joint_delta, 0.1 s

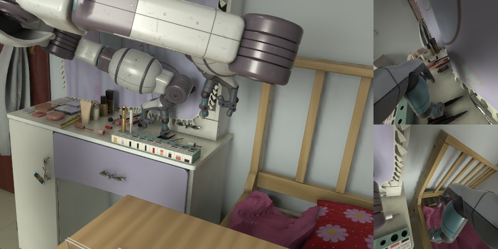R joints 87 70 -78 120 41 -82 94, 654 -377 186, 1 6 -100, 78 -63 -3, 44, tips 20 14 150, 22 102 151, 9 54 92. L joints 91 0 -98 65 50 -112 160, 738 -67 28, 15 12 -98, -1 -99 -12, 44, tips 23 -14 150, 21 -102 152, 9 -55 93. Torso joints 486. Base. Camera -440 -879 551, 82 46 -33, 51 -86 8

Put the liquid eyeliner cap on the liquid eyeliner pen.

R500500500500500500500501t500500500i500499500m500501499 L499508500508498500500497t497496498i500501499m500500499 B500500500
